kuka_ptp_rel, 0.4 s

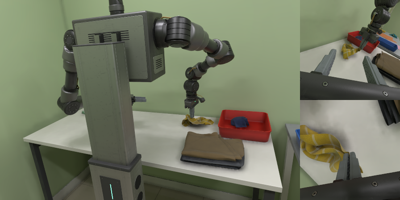R joints 72 27 -114 89 -54 -19 74, 488 -220 103, 8 1 -100, -97 24 -7, 2. L joints -4 25 -16 104 -42 5 24, 435 96 218, 48 -87 -15, -86 -49 10, 60. Torso joints 931. Base. Camera -789 -499 636, 87 39 -30, 39 -92 -8

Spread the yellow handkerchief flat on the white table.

R: PTP_REL {A1 7.26, A2 0.62, A3 1.18, A4 12.81, A5 -5.04, A6 -4.76, A7 8.51}
R: GRIP(4.2)
L: PTP_REL {A1 3.55, A2 1.56, A3 -1.85, A4 -1.75, A5 -2.83, A6 -1.50, A7 -0.13}
SET_torso({t1 -0.9})
